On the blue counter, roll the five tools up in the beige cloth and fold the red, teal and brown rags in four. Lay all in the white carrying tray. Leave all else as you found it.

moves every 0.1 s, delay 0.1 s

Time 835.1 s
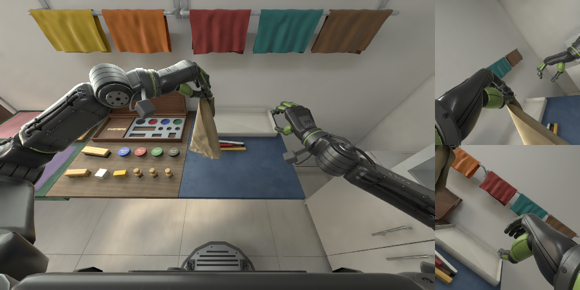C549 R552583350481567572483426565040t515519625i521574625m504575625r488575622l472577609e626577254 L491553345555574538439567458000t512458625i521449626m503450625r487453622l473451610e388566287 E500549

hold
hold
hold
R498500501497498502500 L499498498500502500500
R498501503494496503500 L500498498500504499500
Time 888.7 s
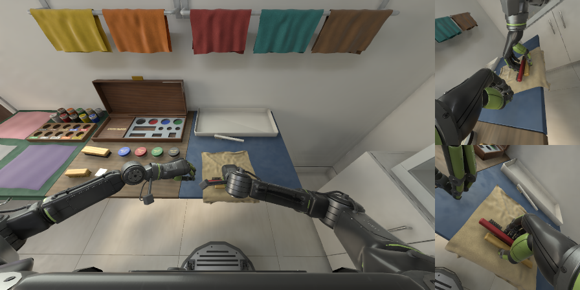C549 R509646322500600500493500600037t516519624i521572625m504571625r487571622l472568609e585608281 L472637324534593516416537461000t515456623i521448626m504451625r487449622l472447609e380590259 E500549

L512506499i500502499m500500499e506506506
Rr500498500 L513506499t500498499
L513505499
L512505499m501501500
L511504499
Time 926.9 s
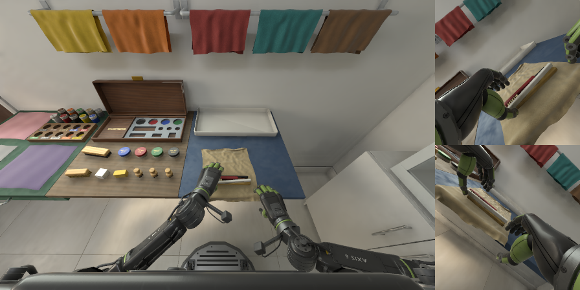C549 R541647303491588546482453586060t515509625i521584626m504584625r488585622l472587609e621594240 L499639325517586547470550419060t515491625i521416626m504416625r487416622l472414610e424629237 E500549

hold
hold
L494500493
L489500487
L486499482
L484499479
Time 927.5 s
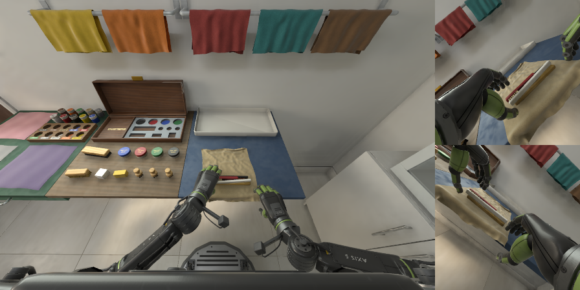C549 R541647303491588546482453586060t515509625i521584626m504584625r488585622l472587609e621594240 L496639321517586547470550419060t515491625i521416626m504416625r487416622l472414610e421628234 E500549

L484499479
L485500480
L486503482499499500500
L487507484499498500500
L489510485499497500500e494493480
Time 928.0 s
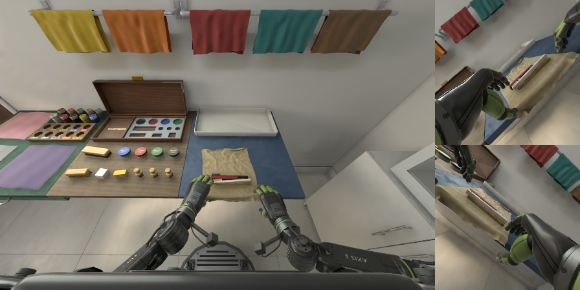C549 R541647303491588546482453586060t515509625i521584626m504584625r488585622l472587609e621594240 L488640310517587547471550418060t515491625i521416626m504416625r487416622l472414610e413624222 E500549

L490513485498496501500e498494480
L491513488498495501500e501496482
L493510491499496500500
L496506495499498500500
hold
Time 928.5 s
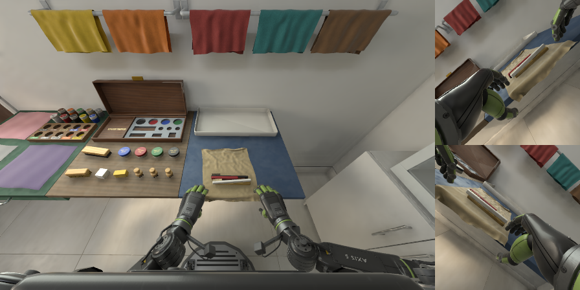C549 R541647303491588546482453586060t515509625i521584626m504584625r488585622l472587609e621594240 L484646303513588546477548415060t515491625i521416626m504416625r487416622l472414610e412621212 E500549

hold
hold
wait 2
R499501500 L500501498
R499501499 L500503495
R499502498 L500504493
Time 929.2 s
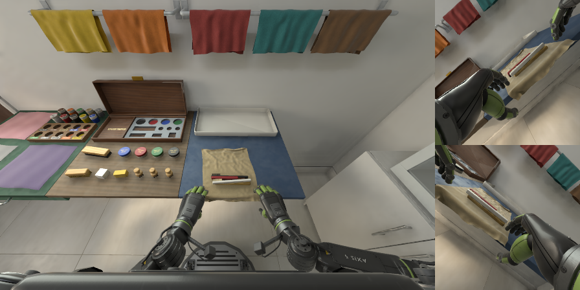C549 R541648303491588546482453586060t515509625i521584626m504584625r488585622l472587609e621594240 L484647302513588546477547415060t515491625i521416626m504416625r487416622l472414610e412621211 E500549

R499502498 L500505492
R499503498 L500505493
R499503498 L500505495
R499503499 L500504498
R500503499 L500505500
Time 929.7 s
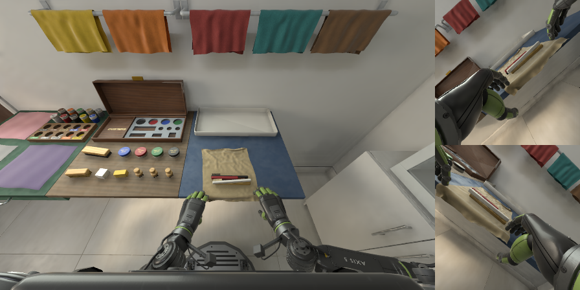C549 R541649302491588546482453586060t515509625i521584626m504584625r488585622l472587609e620595239 L484649299513588546477547415060t515491625i521416626m504416625r487416622l472414610e413619207 E500549

R500502499 L500505500
R499502500 L499504500
R499502500 L499503500
R499502500e500500503
R499502500 L500500502
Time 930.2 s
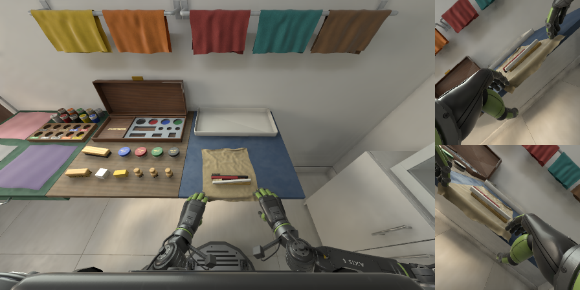C549 R541651301491588546482453586060t515509625i521584626m504584625r488585622l472587609e620596239 L484652299513588546477547415060t515491625i521416626m504416625r487416622l472414610e413619206 E500549

R500502500
R500502500 L499500503
R499502500 L499499504
L499499504
R499501500 L499499504
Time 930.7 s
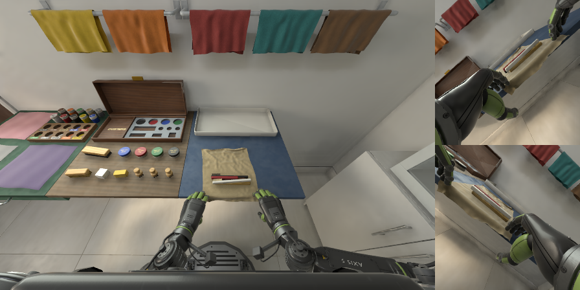C549 R541652301491588546482453586060t515509625i521584626m504584625r488585622l472587609e620596240 L484651300513588546477547415059t515491625i521416626m504417625r487416622l472414610e413620207 E500549

R500501501 L499500504
L500500504m500497501
L500500504m500499500
hold
hold
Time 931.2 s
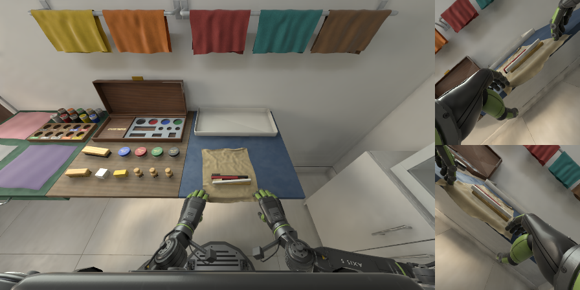C549 R541652301491588546482453586060t515509625i521584626m504584625r488585622l472587609e620596240 L484651302513588546477547415060t514491625i521416626m504415626r487416622l472414610e413620209 E500549

hold
hold
R499499502t500503500i500499500m499498500r500498500l500498500 L500500502503498499500t501499500i500502500m500502500r500502500l500501500
R499498503501500500500t500506500i500496500m500495500r500495500l500495500 L501500504507497498500t501496500i500505500m500505500r500505500l500504500
R499498504502500501500m500495500l500495500 L502500504509497498500m500505500
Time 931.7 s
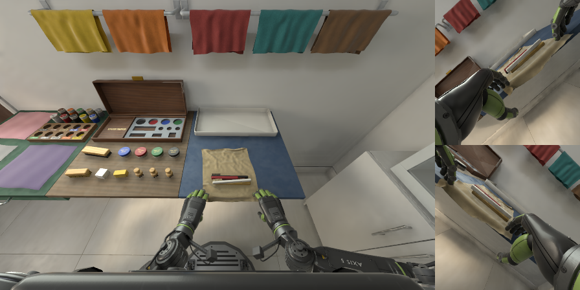C549 R541652301491588546482453586058t515511625i521584626m504583625r488584622l472585609e620596240 L484651302513586549479550416059t515490625i521417626m504416625r487417622l472414610e415621208 E500549

R499498504503500501500t500510500i500491500m500490500r500490500l500490500 L502500503509497498500t500491500i500510500m500510500r500510500l500509500
R498498504504500501500t500501500i500499500m500499500r500495500l500495500 L501500503509498498500t500489500i500505500m500510500r500505500l500510500
R498499504505500501500t500507499i500496500m500498500r500495500l500496500 L501501503510499498500i500506500m500505500r500505500l500504500e510499490
R499500504506500501500t500504500i500494500m500495500r500495500l500496500 L500501503509500498500t500496500i500504500m500504500r500504500l500503500
R499500503506500501500t500509500i500488500m500489500r500494500l500495500 L501501503508500498500t500498499m500502499r500508500l500506500e505499496
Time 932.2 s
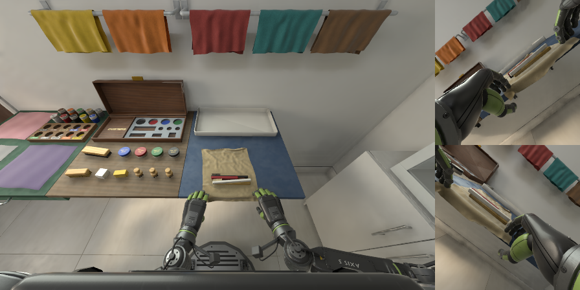C549 R540651304489584553483446582042t515520624i521577626m504577625r488574622l472576609e619597239 L485651305513576564484565426036t515478625i521427626m504427625r487426622l472425610e422620200 E500549

R499499502505500501500t500503500i500494500m500495500 L500500502508500498500t500491498i500506499m500505499r500508500l500508500
R499498502505500501500t500507499i500496499r500494500l500494500 L500500502507500498500t500495500i500505500m500505500r500504500l500504499e496501504
R498498502504500500500t500504500i500496500m500495500 L500499502506501498500i500504500
R498498502504500500500t500503499i500496499m500498499r500494500l500494500 L501498502504501499500t500499500i500502500m500500501r500503500l500503500
R499497502504500501500t501508498i500493499m500496499r500495499l500495500 L500497502t501490497i500506498m500503499r500505500l500505500
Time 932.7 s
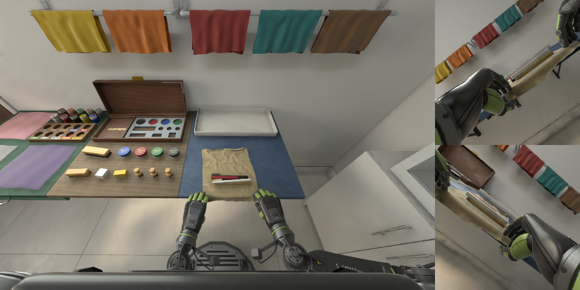C549 R540651305488579561484438577023t515528624i521566626m504567625r488566622l472568609e618599238 L486651306516566573486575435024t515472624i521434625m504433625r487434622l472432609e422620201 E500549

R499497501504500501500t500503500i500495500m500495500r500495499l501495500 L500496501t500496500i500505500m500505500r500505500
R499496501504500501500m500496501r500497500 L500494501498499500500l500503500
R499496501t499500501i500497500m500496500r500496500l500494500 L500493502497499500500t499501502i500502501m500504501r500505500l500505500
R500496502501500500500t499502501i500495500m500495500r500495500 L500494502496500501500t499498500i500504500m500505500r500505500
R499495502t500503500i500495500m500495500r500495500l500495500 L500494502496500501500t500496500i500505500m500505500r500506500l500505500e514498489
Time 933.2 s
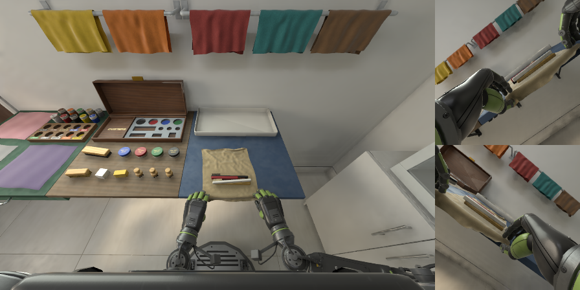C549 R539649305486575565485433573013t515532624i521559625m504562625r488559622l472559609e617600238 L486648306516568572486573433014t515468625i521439625m504439626r487441622l472439609e423620200 E500549

R499495502t500504500i500495500m500495500r500495500l500494500 L500494501497500501500t500495500i500505500m500506500r500506500l500505500e513498490
R499496501t500505500i500495500m500495500r500495500l500494500 L500494501498500501500t500496500i500505500m500505500r500505500l500505500
R499497501t500505500i500495500m500495500r500495500l500494500 L500497501498500500500t500495500i500506500m500506500l500504500
Rt500505500i500495499m500495500r500495500l501496500 Lt500495500
Rt500505500i500494499m500495500r500496500 Lt500495500
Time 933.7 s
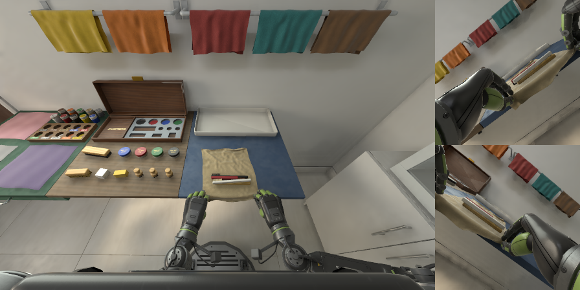C549 R539647306486574566485433573000t515538624i521552626m504553625r487551622l472551610e618599238 L487646306515572568485570430000t515461624i521447626m504448626r487449622l472446609e429620196 E500549

Rt500506500m500495500r500497500 L499499501t500495499i500504499m500502499
Rt500507499m500495499 Lt501490496i499507497m500503498
Rt500508499m500496499
Rt501510496i499496498m500496498 Lt500497499i500503499m500501500
Rt502518493i498491497m501494497 Lt501497499
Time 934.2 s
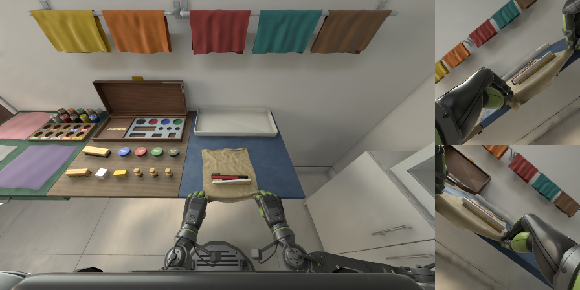C549 R539647306486574566485433573000t515540626i522550625m503550627r487547622l473549610e618599238 L487646306515572568485570430000t515457624i521449626m504450625r487449622l472447609e429620196 E500549

Rt503523490i498488495m501492496 L499500501i500504499
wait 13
Li500503499
Lt500497499
L499500501
hold
Lt501497499
L499501499t501501500i500496500m500495500r500495500l499496500
L499502496501500500500t500509500i500491500m500489500r500492499l500490500
L499503495t500513501i500487501m500488500r500488500l500487500
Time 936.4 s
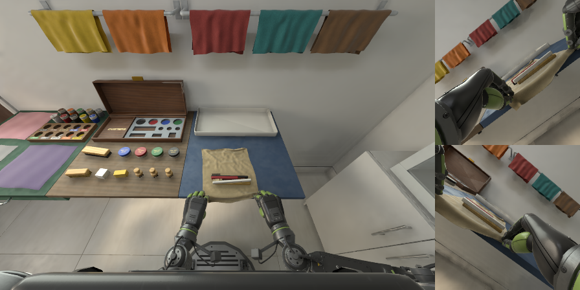C549 R539647306486574566485433573000t514544624i520551626m503549626r487547622l473549610e618599238 L486646306515572568485570430000t515459624i522448626m504449625r487448622l472446609e428620196 E500549

L498502495t500511500i499489499m500489500l501492500
L498502495501500499500i499494499r500493500l500495500
L498503496t500504499i499495499m500495500r500495500l500495500
L498503497t500510500i500490500m500490500r500489500l500489500
L499503497
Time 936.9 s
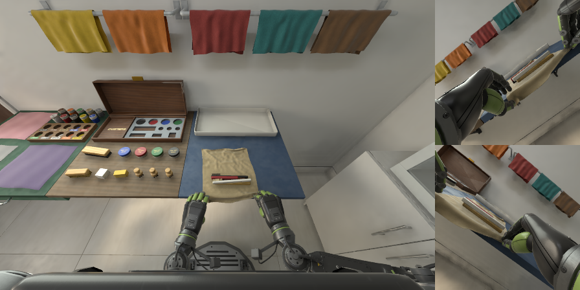C549 R539647306486574566485433573000t514544624i520551626m503549626r487547622l473549610e618599238 L486648303515570570485571431023t515472624i521434625m504434625r487434621l472432609e426619195 E500549

L499503497
L499503498
L499502499
L499503500
L499504500
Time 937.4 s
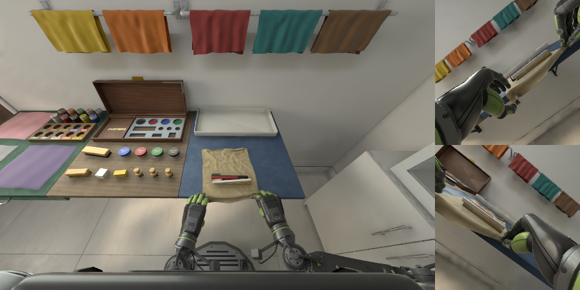C549 R539647306486574566485433573000t514544624i520551626m503549626r487547622l473549610e618599238 L486650302515570569485571431040t515481624i521426625m504426625r487425622l473423609e425618195 E500549

L499504500
L499505500
L500505501
L500504501
L499502501
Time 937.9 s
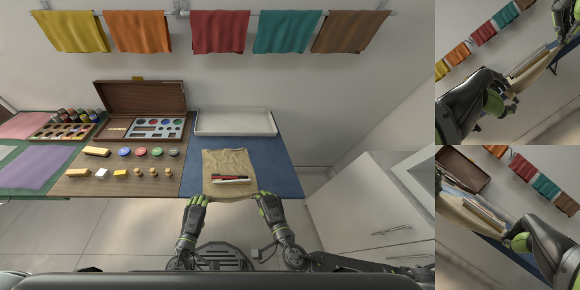C549 R539647306486574566485433573000t514544624i520551626m503549626r487547622l473549610e618599238 L486652302515570569485571431041t515481624i521426625m504426625r487425622l473423609e424619197 E500549

L499501502
L499500503
L499499504
L499499504
L499499504
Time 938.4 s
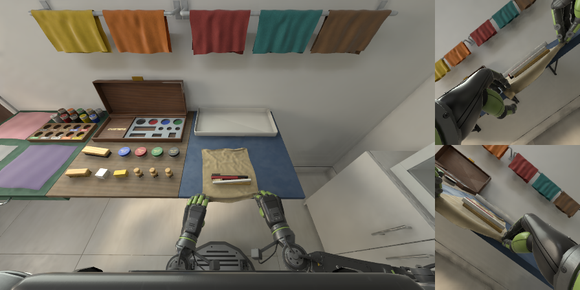C549 R539647306486574566485433573000t514544624i520551626m503549626r487547622l473549610e618599238 L486653303515570569485571431040t515481624i521426625m504426625r487425622l473423609e424619197 E500549

L499500505m500499501
L499501505m500498501
L499501505m500496502
L499501506m500495502
L499501506t500495500i500504500m500500502r500505500l500505500
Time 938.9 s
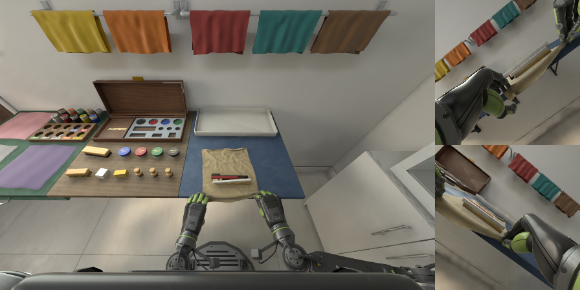C549 R539647306486574566485433573000t514544624i520551626m503549626r487547622l473549610e618599238 L486652304515570570485571432039t515481624i521426625m504430623r487425622l473423609e424620198 E500549

L499502506
L499502506t500499500i500499500m500496502r500506500l500506500
L499502505t501494499i500502500m500498502r500505500l500505500
L499502505t501487497i500506499m500499502
L499501505t502481495i500511498m500501502
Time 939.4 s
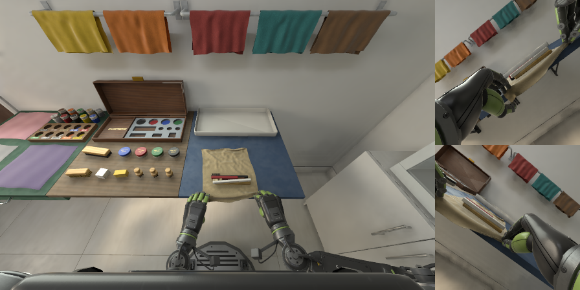C549 R539647306486574566485433573000t514544624i520551626m503549626r487547622l473549610e618599238 L486652305515570570485572432031t515477624i521428625m505434622r487432622l473430609e425620199 E500549

L499501504t501488497i500507499r500502500l500502500
L499501504t500491498i500506499m499501502r500503500l500503500
Lt500494499i499505499m499501502r500504500l500504500
L499502504t500496499r500504500l500504500
L499501504t499515505i500495502m500495503r500497500l500497500
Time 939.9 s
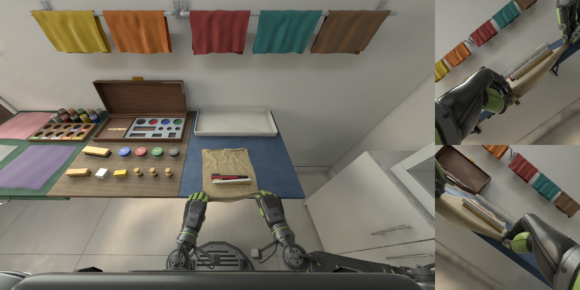C549 R539647306486574566485433573000t514544624i520551626m503549626r487547622l473549610e618599238 L486651306515570570485572432003t516457620i521439623m504440622r487436622l473434609e426620199 E500549

Lm500492504e505500498
Lm500490505
L499501504i501494502m500489505
Li501493502m500488505
Li501492502m499487506
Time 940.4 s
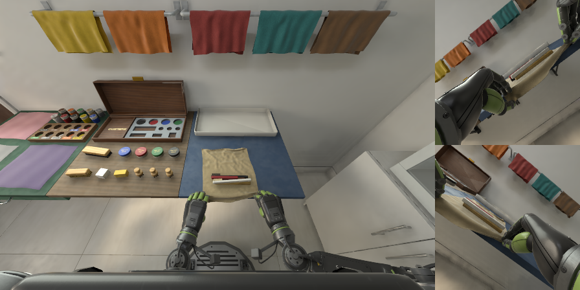C549 R539647306486574566485433573000t514544624i520551626m503549626r487547622l473549610e618599239 L486651306515570570485571431018t515472625i521438624m504440623r487433622l473432609e427620198 E500549

Lm499486506
Li500491502m499485506
Lm499484505
Li500502500m499483506
Li500504499m499482506
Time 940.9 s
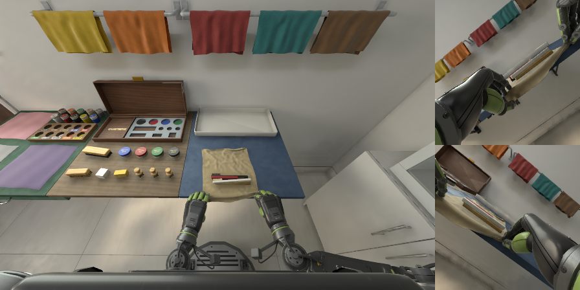C549 R539647306486574566485433573000t514544624i520551626m503549626r487547622l473549610e618599239 L486651306515570570485571431023t515472625i521430627m504439623r487433622l473431609e427620198 E500549

Li500504499m499481506
Lm499480506
Lm499479507
Lm499478507
Lm499477507
hold
Lm500476506
Lm500475506
hold
Lm499474506
Lm499474506
Lm499473506
Lm499472506
hold
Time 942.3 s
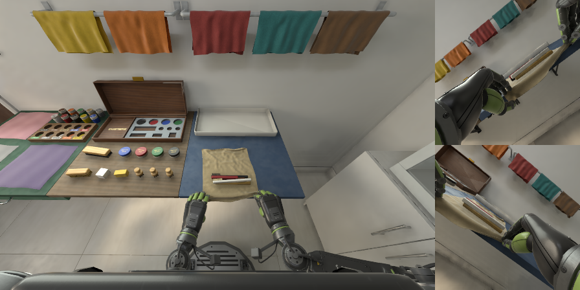C549 R539647307486574566485433573000t514544624i520551626m503549626r487547622l473549610e618599239 L486651306515570570485571431022t515472625i521434626m504436624r487433622l473431609e427620198 E500549

Lm499472506
Lm499471506
hold
hold
hold
Lm499471506
hold
Lm499470506
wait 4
Lm499469506
Lm499469506
Lm499469505
hold
hold
Lm500511498
Lm501525497
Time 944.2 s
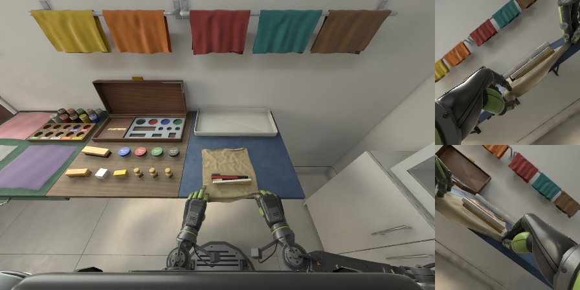C549 R539647306486574565485433573000t514544624i521551626m503549626r487547622l473549610e618599238 L486651307515570570485571431037t515472625i521434625m503406630r487433622l473431609e427620198 E500549

Lt500494498i500503499m501500498r500487500l500486500
L500499498t501481496i499514498m501483497r500494500l500494500
L500498497t501480497i499515498m500482498r500498500
L499498496t500510501i500494500m500512499r500505500l500506500
L499499495t499520502i500487499m500520499r500502500l500502500
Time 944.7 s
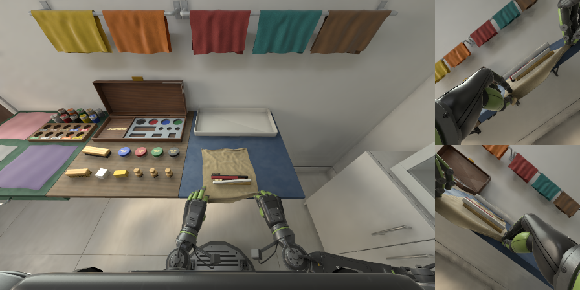C549 R539647306486574566485433573000t514544624i521551626m503549626r487547622l473549610e618599238 L486650306515570570485571432016t516456622i521442625m504407626r487427622l473425609e427620197 E500549

L499497497499500500500t499524502i500481500m500514499r500496500l500496500
L499497498i500491500
L499498499498500501500t500506500
L499498500496500501500
L499498501496500501500
